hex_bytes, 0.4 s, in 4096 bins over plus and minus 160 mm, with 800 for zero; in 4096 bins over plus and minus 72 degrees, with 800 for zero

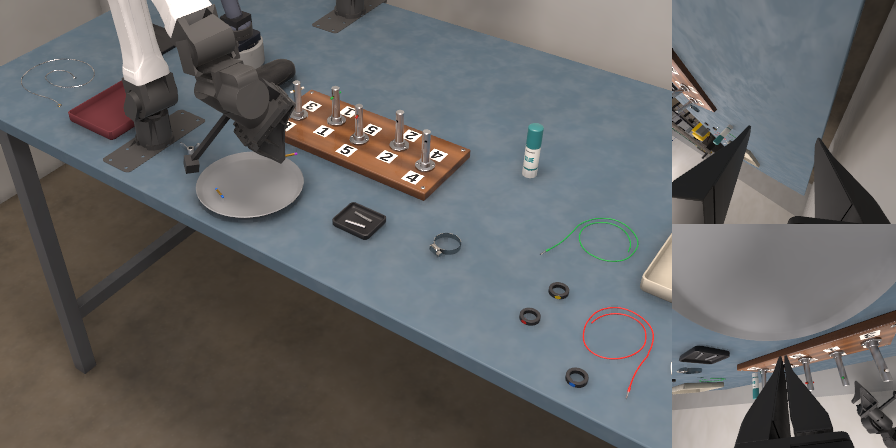R -118 846 1169, 62 73 30, -45 2 89, 3. L 253 798 1670, 8 78 -62, 75 36 56, 75. Camera 905, -2 65 76, 100 3 0

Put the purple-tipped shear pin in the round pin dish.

AC390776C83E83F86EFAA800800800800800800000
